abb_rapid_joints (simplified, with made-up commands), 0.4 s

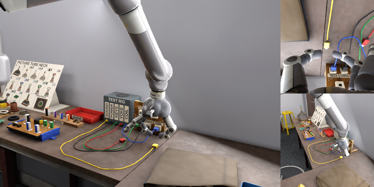R joints 31 66 14 81 -23 35 -129, 664 -207 51, 10 7 -99, -28 96 4, 28, tips 0 -27 158, 30 125 157, 0 25 160, -30 125 157. Torso joints 878. Base. Camera -124 -789 465, 74 63 -23, 66 -75 3
MoveAbsJ [31.0,66.2,14.2,81.0,-22.7,35.5,-129.2], v10, fine, tool0;
g_MoveTo 27.9;
Set_thumb [0.0,-26.5,157.8];
Set_index [30.3,124.8,156.7];
Set_middle [0.0,24.7,160.2];
Set_ring [-30.3,125.0,156.7];
Set_torso [878.0];
Set_base [0.0,0.0,0.0];

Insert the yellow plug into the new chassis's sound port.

MoveAbsJ [30.9,66.6,14.0,80.9,-22.8,35.2,-129.1], v10, fine, tool0;
g_MoveTo 28.4;
Set_thumb [0.0,-26.4,157.8];
Set_index [30.3,125.3,156.2];
Set_middle [0.0,25.0,160.3];
Set_ring [-30.3,124.5,156.2];
